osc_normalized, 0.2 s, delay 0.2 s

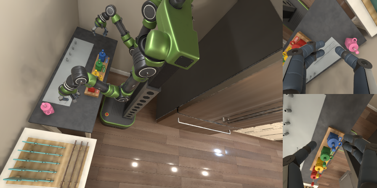R 411 -293 1108, -1 1 -100, -86 -51 0, 59, tips 0 -39 145, 12 38 147, -12 38 146. L 419 349 1153, 0 0 -100, 77 64 0, 22, tips 0 21 145, 12 -19 146, -12 -19 147. Base. Camera 213 655 2012, -24 -46 -85, -94 -13 33

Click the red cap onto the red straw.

[0.005, -0.058, 0.066, 0.004, 0.000, -0.023, 0.05, 0.000, 0.000, 0.000, 0.000, 0.000, 0.000, 0.000, 0.000, 0.000, 0.000, 0.000, 0.000, 0.000, 0.000, 0.000, 0.64, 0.000, 0.000, 0.000, 0.000, 0.000, 0.000, 0.000, 0.000, 0.000, 0.000, 0.000, 0.000]
